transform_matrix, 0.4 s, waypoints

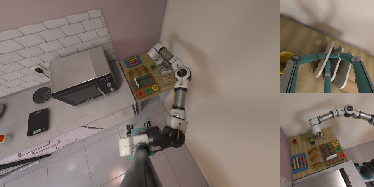R 730 -400 945, 6 -59 -81, -99 -10 0, 8, tips 0 -11 200, 8 6 200, -8 6 200. Base. Camera 92 -17 1814, 38 -6 -92, -16 -99 0
matrix: 0.082 -0.995 0.061 0.730 -0.801 -0.102 -0.590 -0.400 0.593 0.000 -0.805 0.945; gripper: 0.008; thumb: 0.000 -0.011 0.200; index: 0.008 0.006 0.200; middle: -0.008 0.006 0.200
base: 0.000 0.000 0.000

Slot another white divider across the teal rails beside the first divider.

matrix: 0.082 -0.995 0.060 0.729 -0.801 -0.102 -0.589 -0.400 0.592 0.000 -0.806 0.959; gripper: 0.000; thumb: 0.000 -0.002 0.196; index: -0.004 -0.003 0.195; middle: 0.003 -0.002 0.195
